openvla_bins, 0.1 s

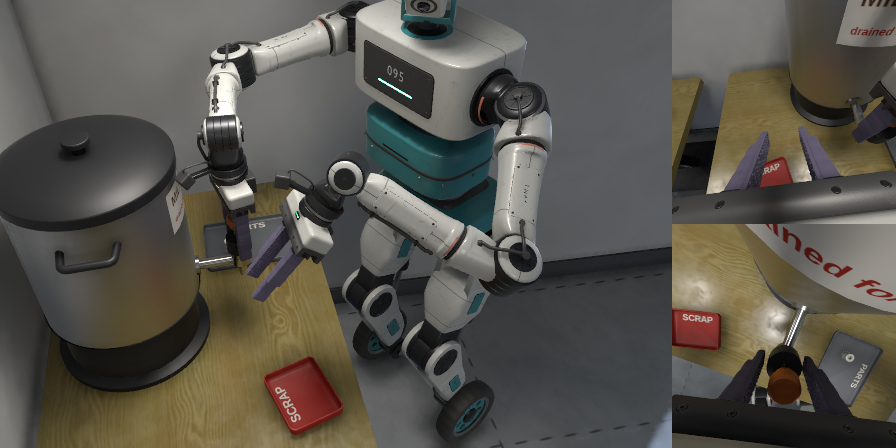R -193 37 1309, 1 75 66, -44 -59 68, 61. L -135 101 1145, -60 70 38, -27 -63 73, 48. Base. Camera 1837, -1 -75 -66

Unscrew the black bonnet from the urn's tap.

128 128 128 129 160 156 121 128 128 128 128 128 128 95 128 128 128
